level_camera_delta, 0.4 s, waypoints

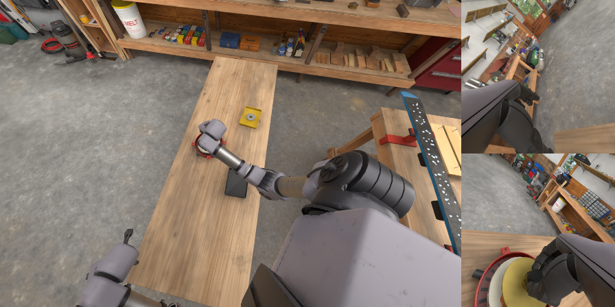R -130 734 430, 1 100 -1, -56 1 83, 20, tips 16 29 124, 22 64 125, 5 65 125, -11 40 61, -27 38 56. L -406 672 -144, -4 97 -23, 97 9 21, 96, tips 15 12 123, 26 -105 124, 5 -106 125, -16 -106 122, -40 -102 103. Base. Camera 831, 0 91 41, 100 0 0

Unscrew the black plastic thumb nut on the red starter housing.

R503501501499387500485t500517495i499490497m500493498r500500497l500501497 L501500501500500500500 B500500500
